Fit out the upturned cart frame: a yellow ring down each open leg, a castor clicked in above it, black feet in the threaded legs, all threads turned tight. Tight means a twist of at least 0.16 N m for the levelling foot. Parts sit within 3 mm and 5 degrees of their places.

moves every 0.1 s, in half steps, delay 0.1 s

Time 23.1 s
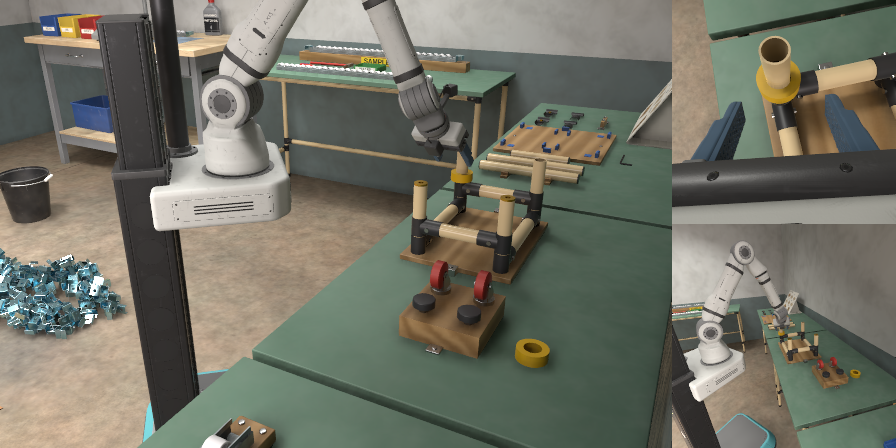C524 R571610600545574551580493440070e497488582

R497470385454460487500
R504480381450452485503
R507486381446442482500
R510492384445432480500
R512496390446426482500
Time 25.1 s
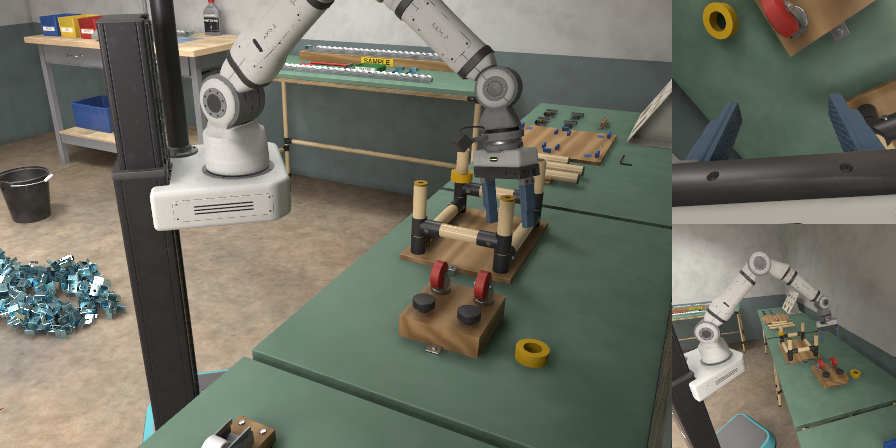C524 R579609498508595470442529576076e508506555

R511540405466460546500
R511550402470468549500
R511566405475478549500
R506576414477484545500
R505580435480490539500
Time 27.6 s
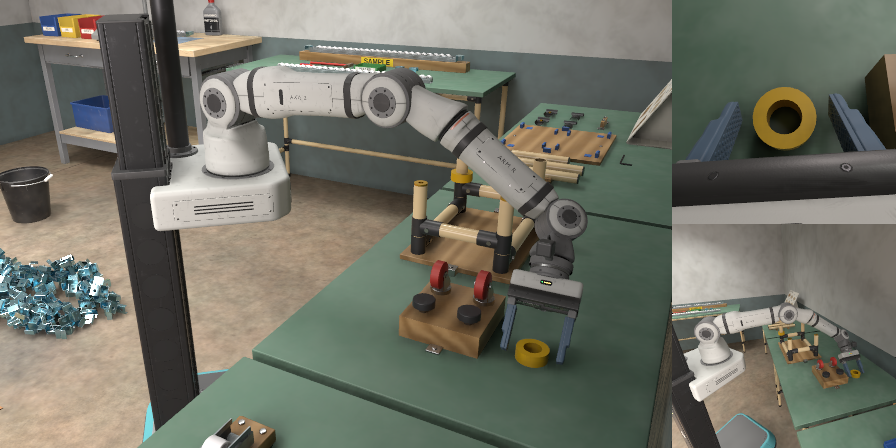C524 R580647461470571436410500543067e529562542

R500500500
hold
hold
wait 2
R500486500500500500490
R500466500
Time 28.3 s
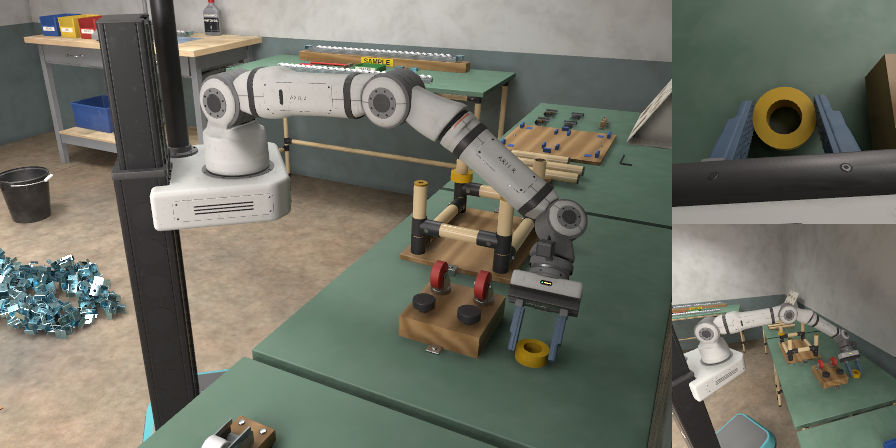C524 R580647461470571436410500543051e529562542

R502442508500496500500
R505426520500494500500
R512418542500490500500
R519418563500488500500
R524428579500486500500
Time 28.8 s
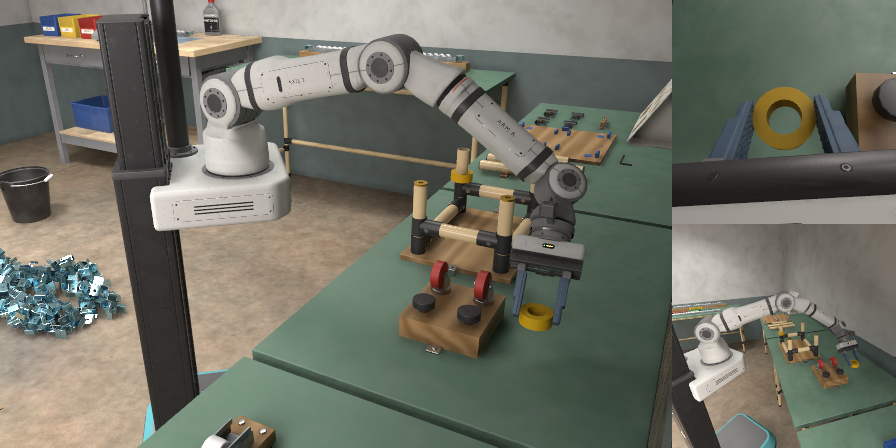C524 R582631467474571434407500538051e527547545

R527438588500482500500
R528450594500478500500
R530456598500474500500
R533462599500470500500
R534466600500466500500
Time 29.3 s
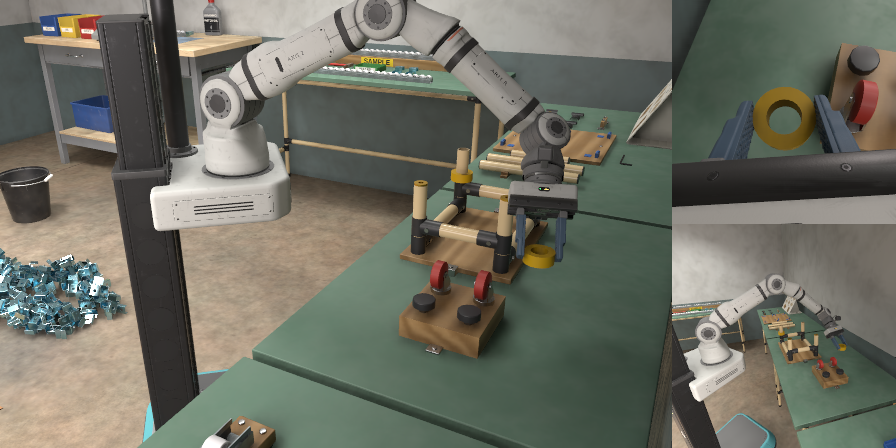C524 R589617491487570430402501519051e526525560

R533470599500464500500
R533472599500462500500
R532476594500462500500
R532480594502462499500
R531482595502462499500
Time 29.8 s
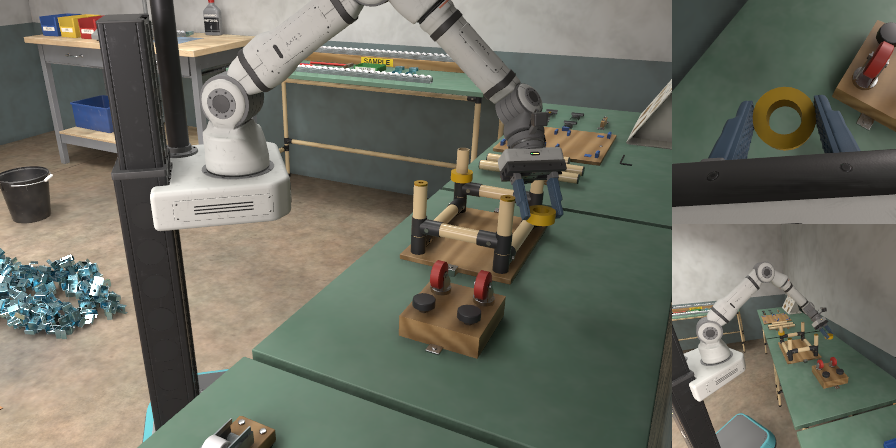C524 R598609519513570430402501482051e520509577

R532480597501462502500
R534480600501462502500
R534482605502462499500
R533484608502464499500
R533482608500468500500
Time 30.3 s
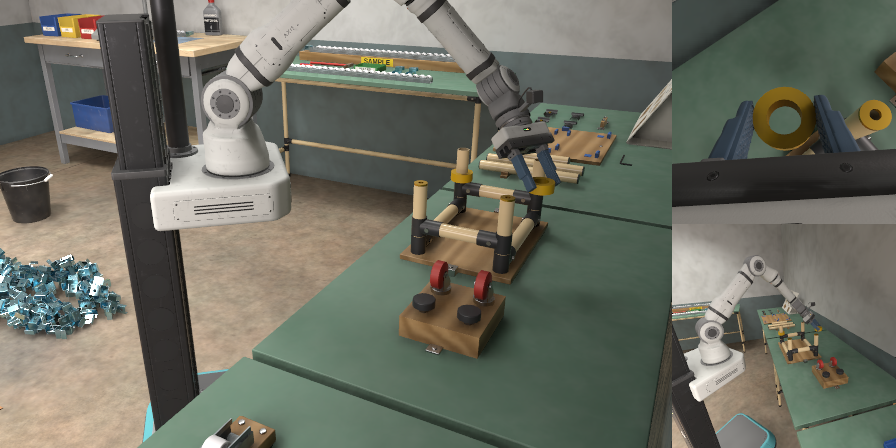C524 R605605543534570437412501453051e516503586

R533484608501474502500
R533484608501476502500
R533484608500480500500
R530486607502484499500
R527490597502488499500
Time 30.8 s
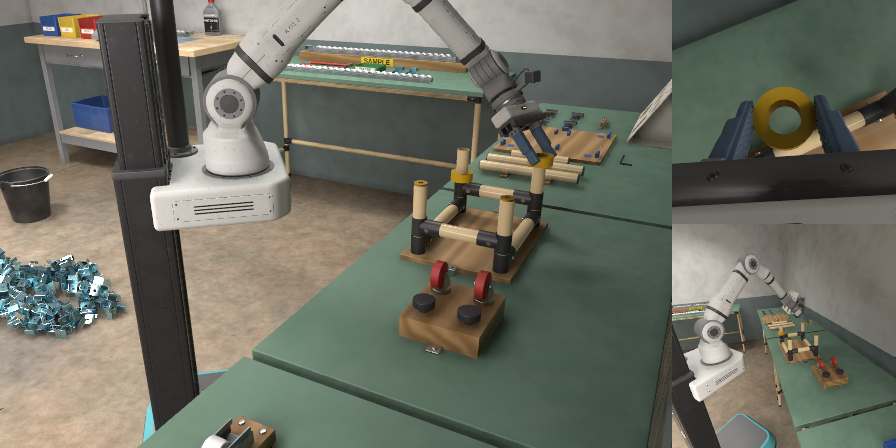C524 R614600575547570447425500434051e514500600

R524490583501490502500
R518492561501492502500
R514494541
R506496519
R501498506
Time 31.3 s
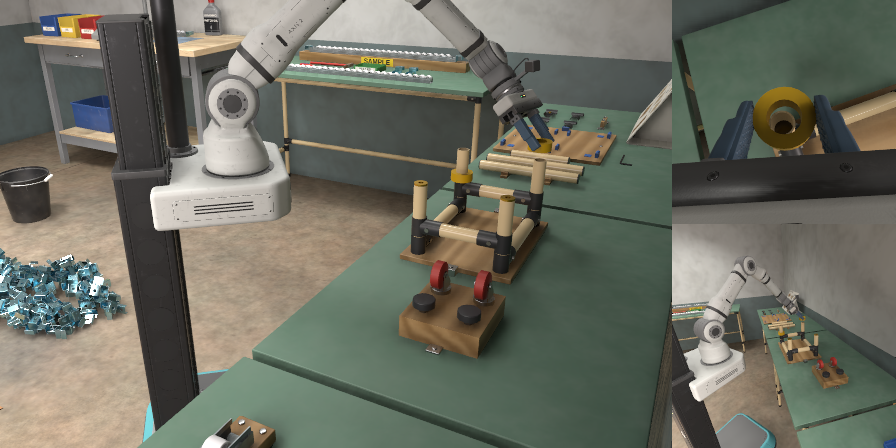C524 R618598590549571450428500430051e515502607

hold
hold
R504510495
R508522493
R508526493
R503522498
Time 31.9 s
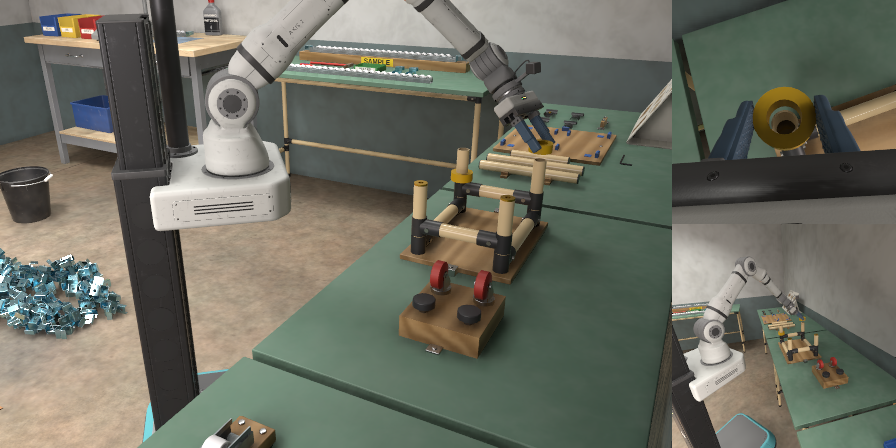C524 R619601589549571450429500430051e517504606

R498516501
R498514501
R500514500
R499512498
R499508498
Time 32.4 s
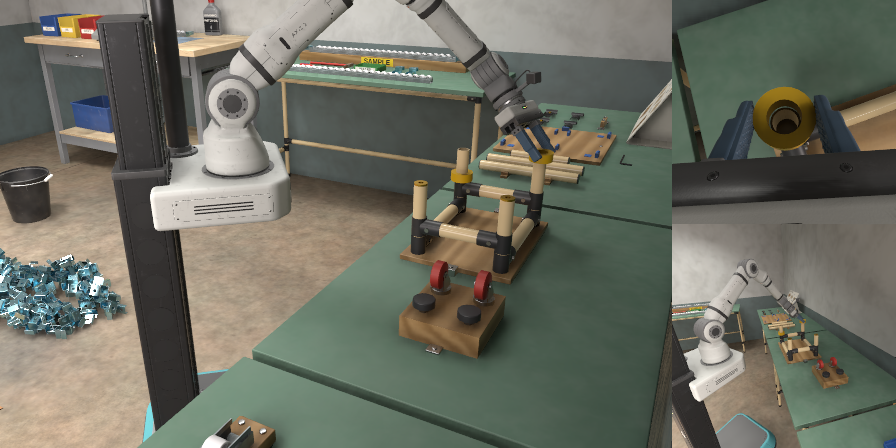C524 R619606589549571450429500430051e519506607

hold
hold
R500498500
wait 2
R500514500
R500530500
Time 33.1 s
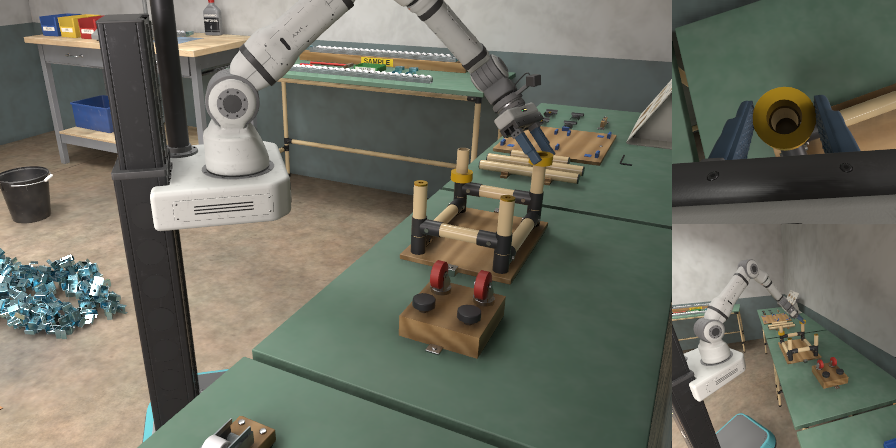C524 R619607589549571450429500430051e519506607

R500550500
R499558498
R499556498
R499548498
R499538498
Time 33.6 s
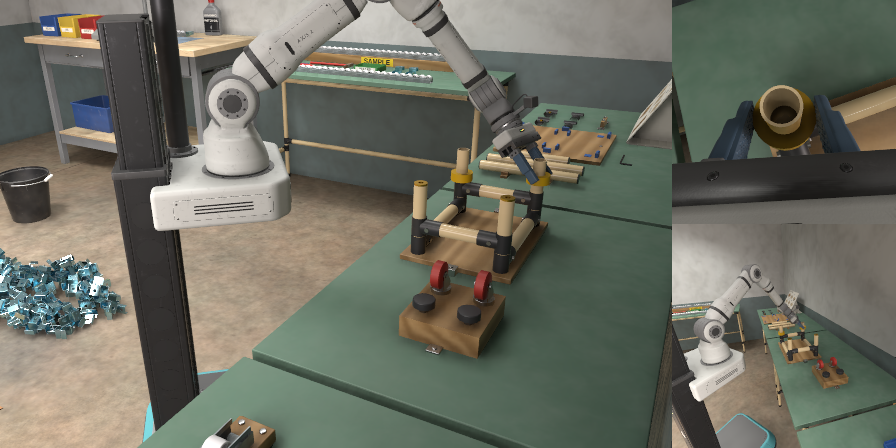C524 R619619589549571450429500430051e524512608

R500530500
R499516498
hold
R499506498500500500500
hold
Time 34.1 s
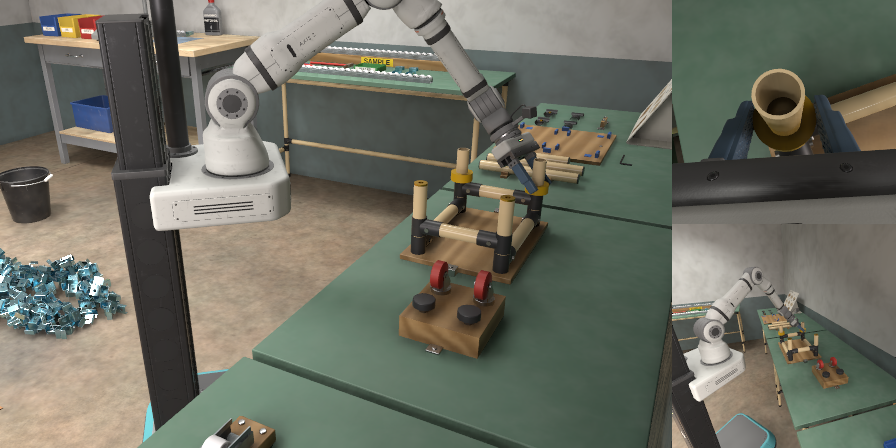C524 R619624589550571450429501430051e526516608

hold
R500502500498500501519
R500500500
hold
hold
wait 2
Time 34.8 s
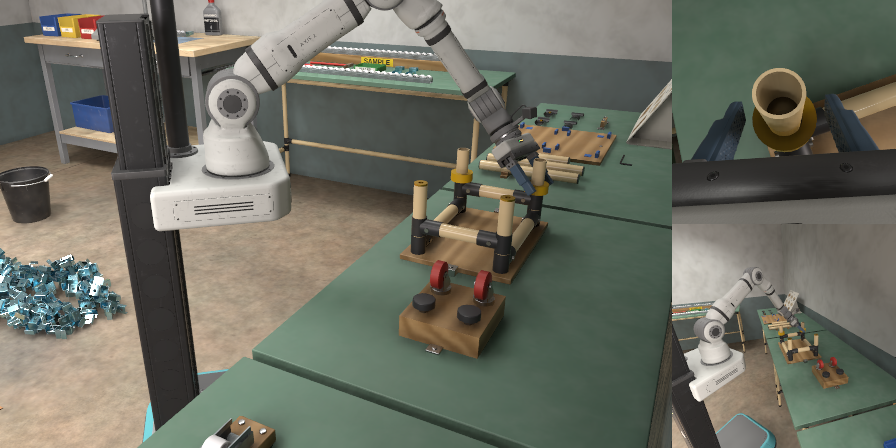C524 R619624589549571449429500430070e526516608

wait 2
R491488508
R482474517
R471456530
R462444535502500499500
R452432525507502501500
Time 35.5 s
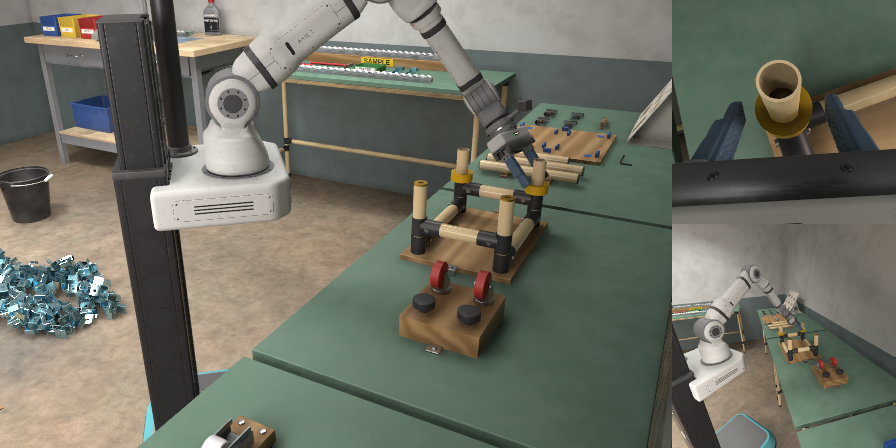C524 R615618593550571450429500430070e520509610

R446424503512506500500
R449434462516508500500
R456450426519510501497
R462468404521514500500
R466478400521520497497
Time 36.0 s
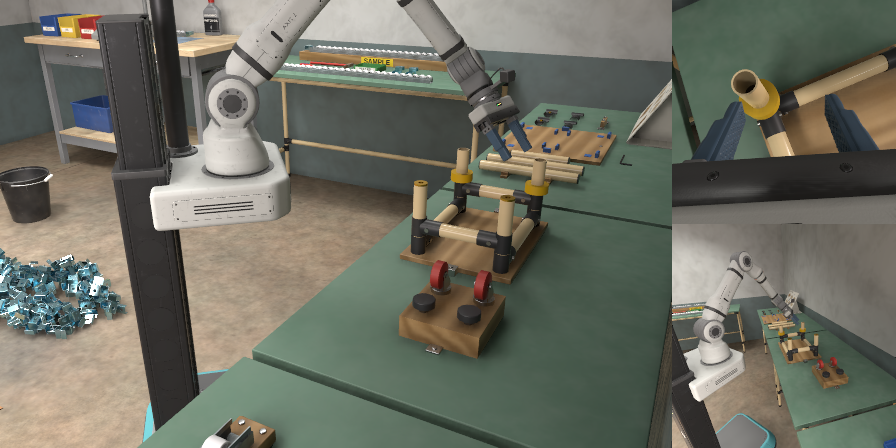C524 R604603588547576455425507434069e508495604

R467486401521526497500
R470490402520530498500
R472494410520534498500
R474496418517536497500
R473500423515536498497
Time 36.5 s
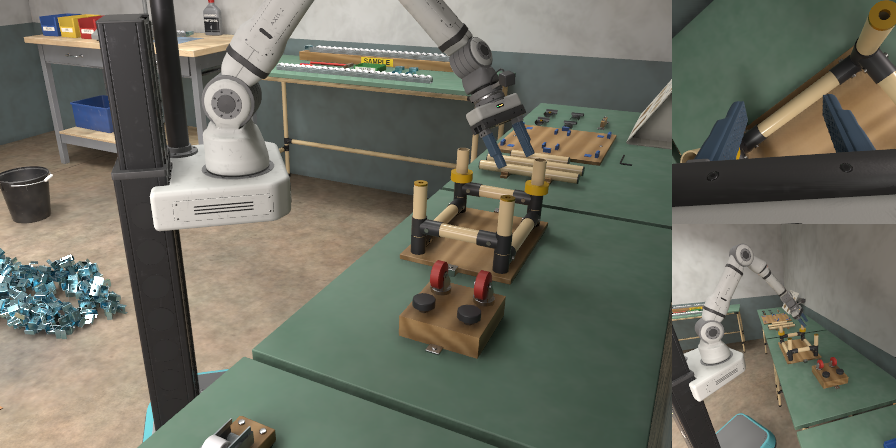C524 R596599562539583460413520455066e502490591

R475502427516534500500
R474504430516534500500
R475504431514536501500
R473506432514536501500
R475506431517534502500
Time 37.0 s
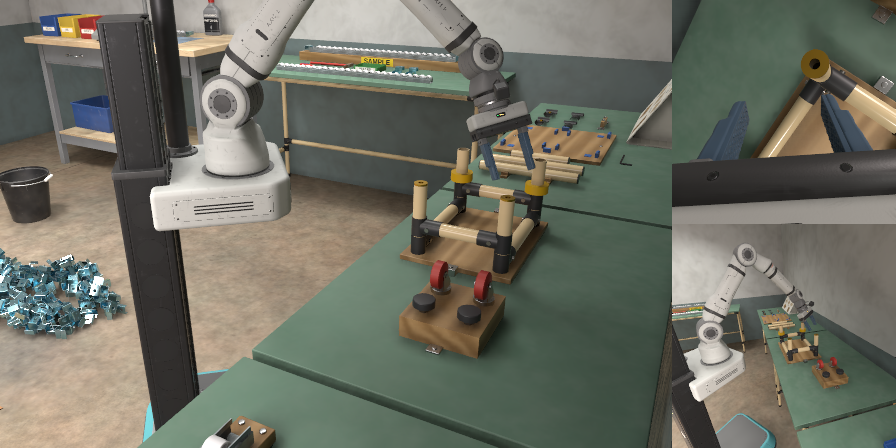C524 R590600543527589462404524488063e502491581

R472508431518534504497
R471510429520534503500
R469512425520532503500
R466514423521530504500
R463518418525528507500
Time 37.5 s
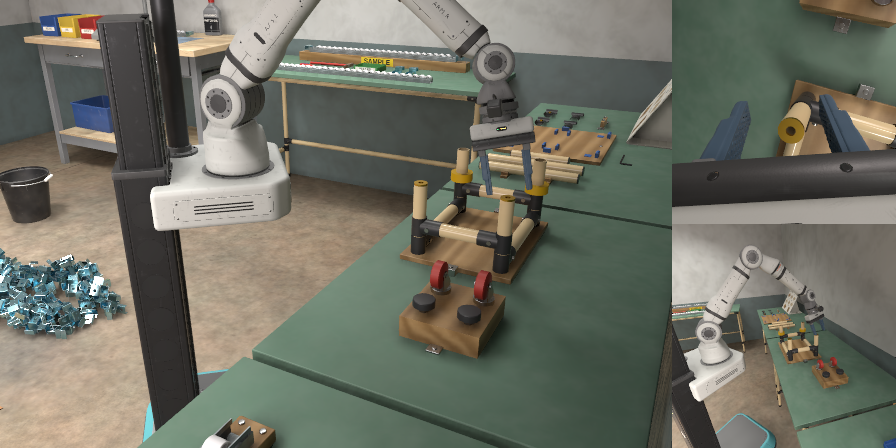C524 R582603522513595473405520524060e503496567

R460520412525526507500
R457526407525524507500
R454530411523518508500
R459534422520514507500
R466536436515510506500
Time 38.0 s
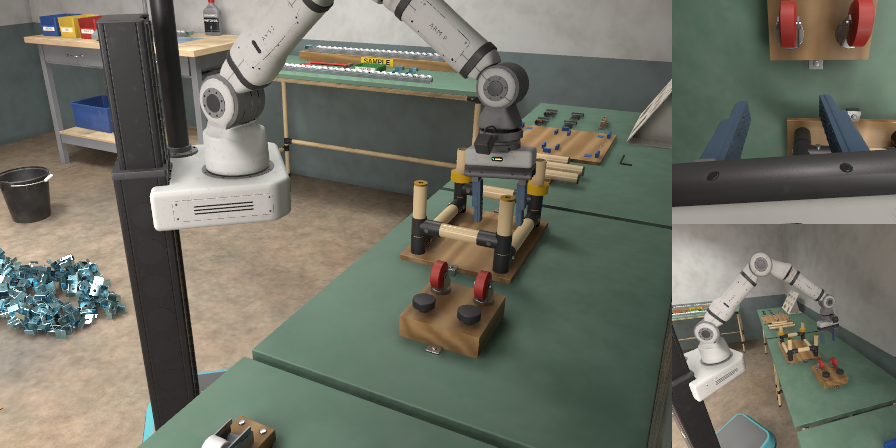C524 R571609499503600493411506546060e504506549

R475534456511506503500
R485528477506504503500
R493516492503502501500
R499506498
hold
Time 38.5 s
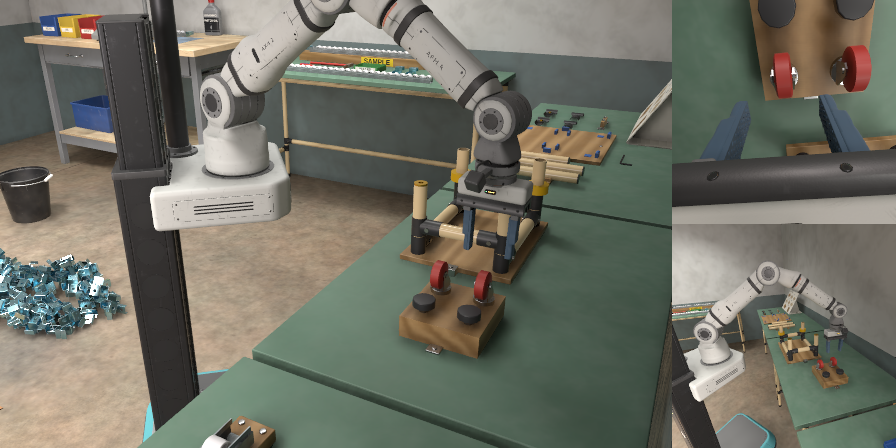C524 R567616490500600500414500550060e505512543

hold
R500512500500500500497
R500528500500500500494
R500552500
R500566500
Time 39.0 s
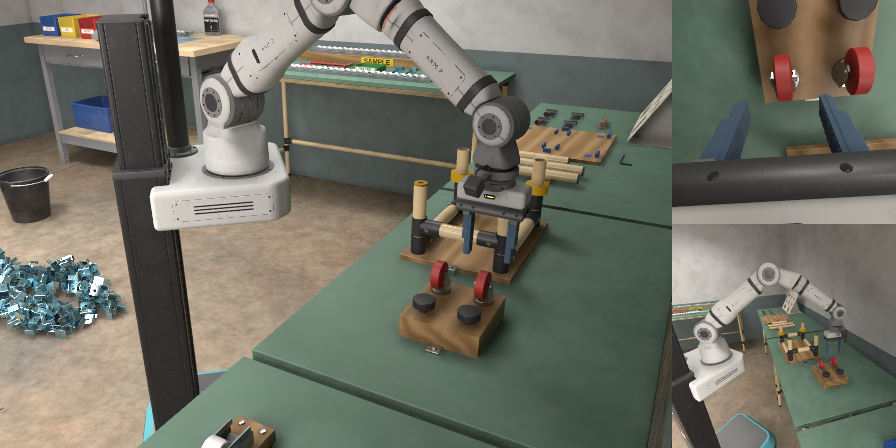C524 R567620490500600500414500550054e506515542

R500568500
R500562500
R498548501
R498534501500500500465
R500518500
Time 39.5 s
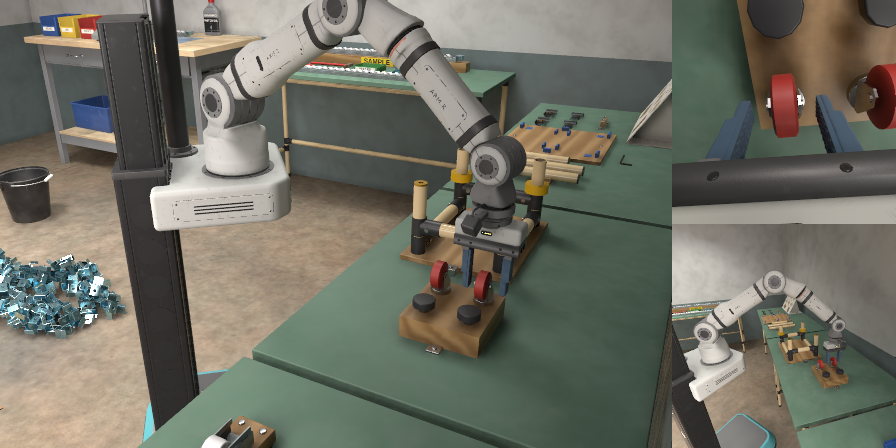C524 R567635490500600500414500550054e510521539

hold
hold
hold
R500500500
hold
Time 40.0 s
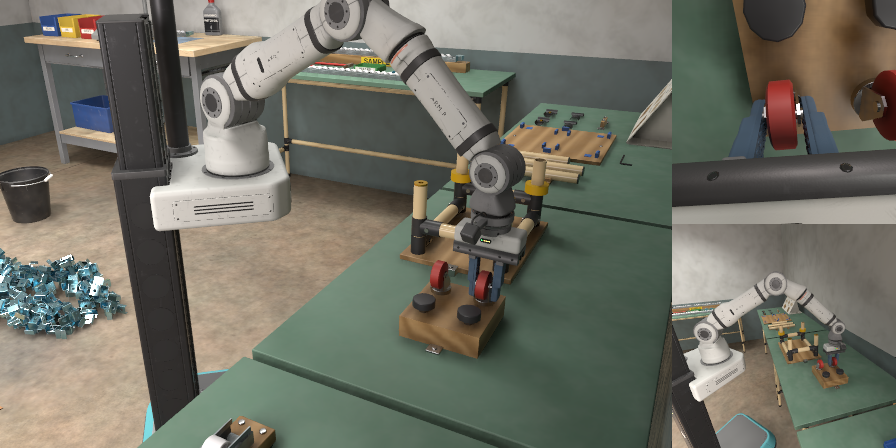C524 R567637490500600500414500550028e510523538

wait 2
R500484500
R500464500
R500436500
R503416501
R513402511
R524398526
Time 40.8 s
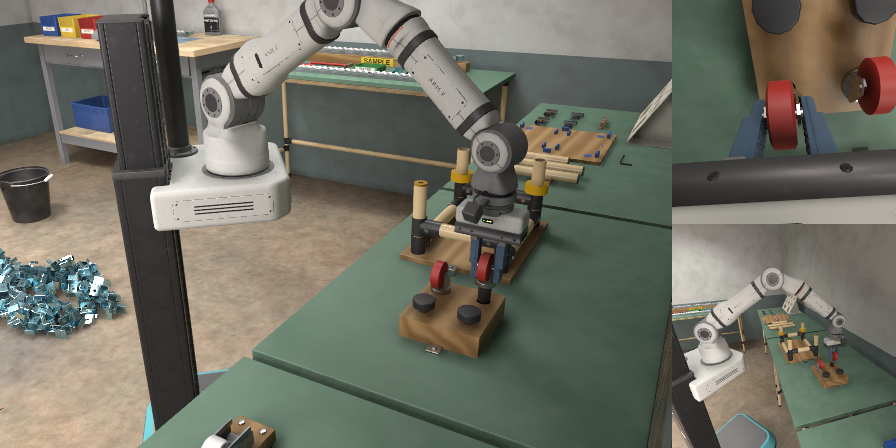C524 R567626490500600500414500550028e508516541

R539406545
R549420559
R559434572
R561444580
R562454586500498500500
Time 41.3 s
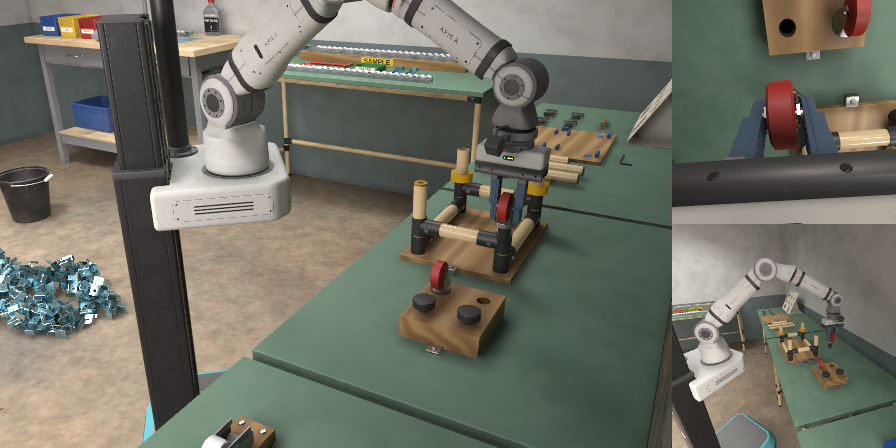C524 R579602505500600500414500550028e508507554

R562462589
R561466592
R557470594500500500500
R557474597
R555478598
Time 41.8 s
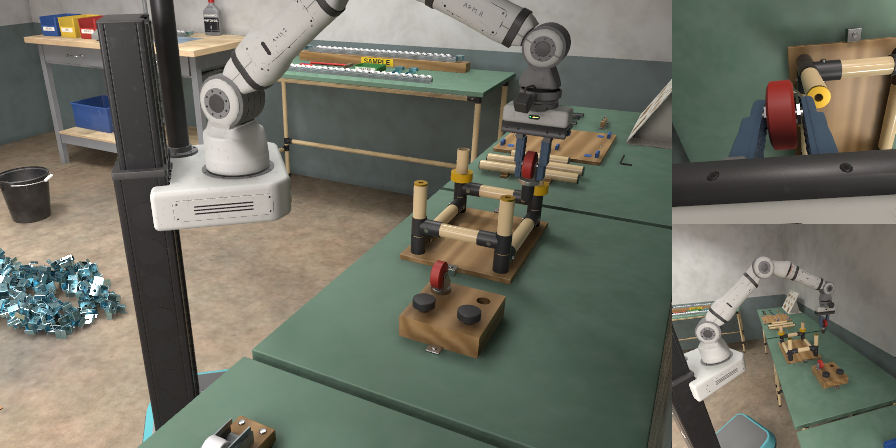C524 R593594527500600500413500550028e512506564

R554480600
R552482601
R551484602
R549488603
R545490605
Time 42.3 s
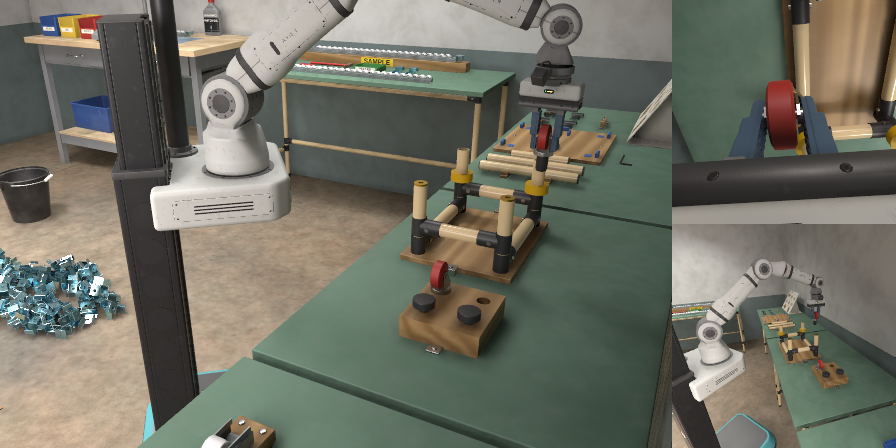C524 R607588556500600500413500550028e520509578

R544492606
R539496606
R538500605
R532506597500500500500
R525514585
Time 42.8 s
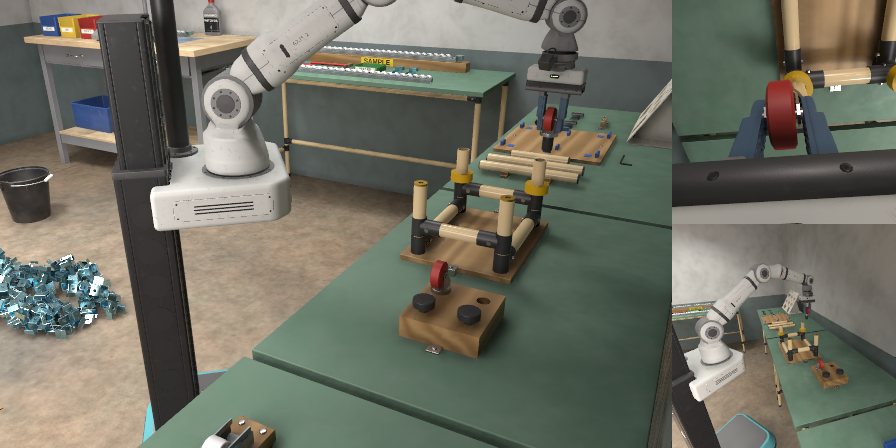C524 R618587584500600500413500550028e526515591

R516520560
R508520535
R502514512
hold
hold
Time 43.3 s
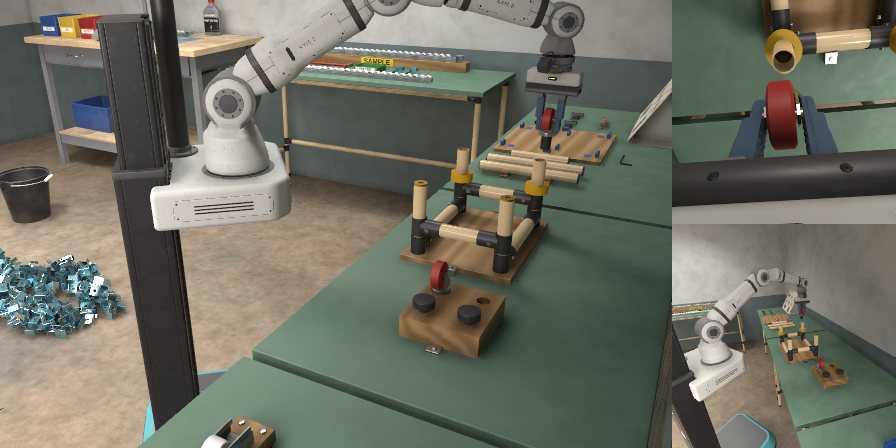C524 R620592596500600500413500550028e529518595

hold
hold
R492500491
R485502481
R481504474
R481506474
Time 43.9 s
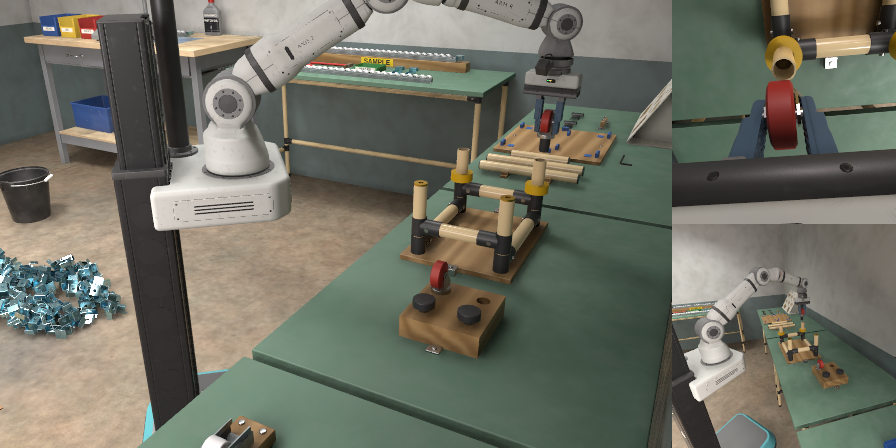C524 R619593593500600500413500550028e528516594

R487508482
R492510491
R496512497
R500514500
R498512501
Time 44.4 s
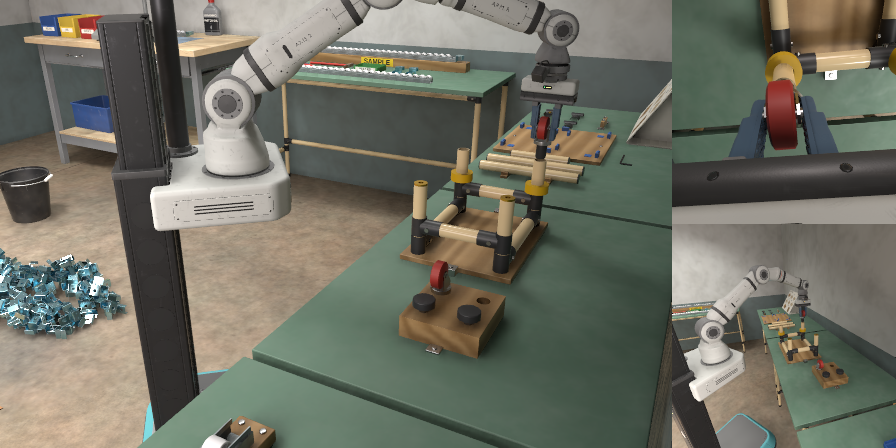C524 R617596590500600500413500550028e526514592

R498510501
R498508501
R500510500
hold
hold
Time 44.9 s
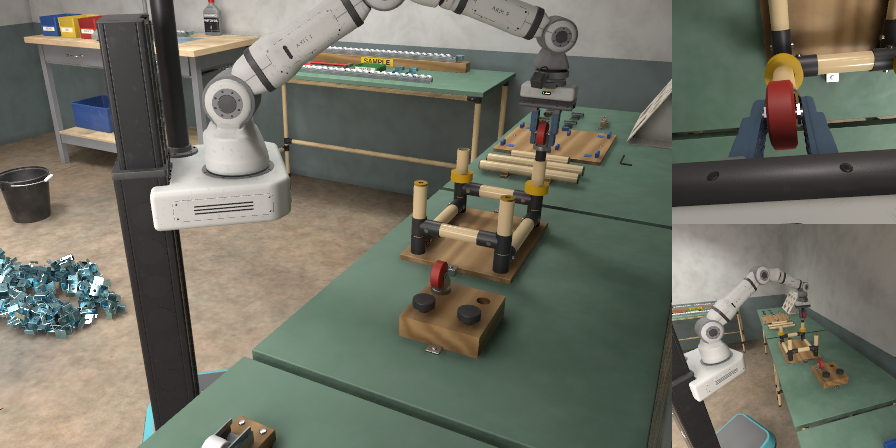C524 R617598590500600500413500550028e527515592

hold
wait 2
R500512500
R497524499
R497534499
R500532500
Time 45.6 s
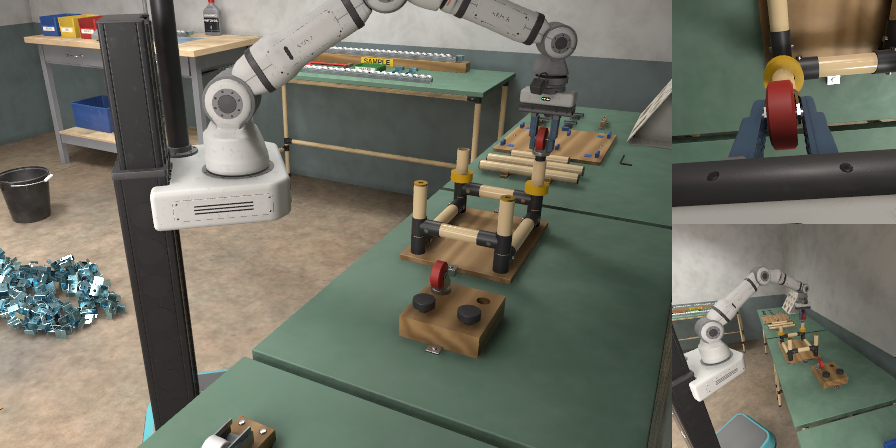C524 R616602590500600500413500550028e527516592

R500532500
R498528501
R500536500
R498544501
R498542501
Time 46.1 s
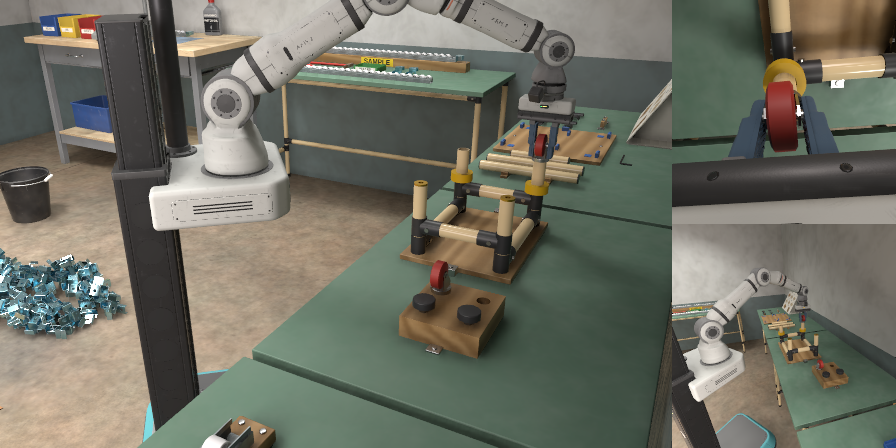C524 R617605590501600500413501549029e528518592

hold
hold
R500524500
R500510500
R500502500
R500494500
